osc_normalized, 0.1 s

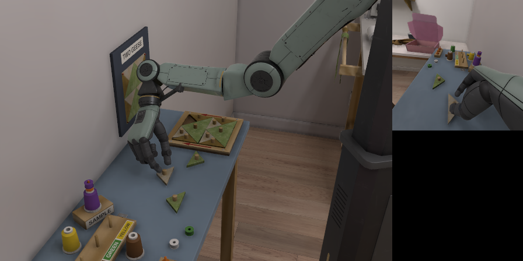R 234 471 895, -31 -33 -89, -69 72 -2, 10, tips 19 36 149, 21 77 150, 8 52 89, -13 49 79. Base. Camera -757 566 1603, 84 -16 -52, -19 -98 -1

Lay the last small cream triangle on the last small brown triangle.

[-0.001, -0.001, -0.031, 0.000, 0.000, 0.000, 0.83, 0.000, 0.000, 0.000, 0.000, 0.000, 0.000, 0.000, 0.000, 0.000, 0.000, 0.000, 0.000, 0.000, 0.000, 0.000]
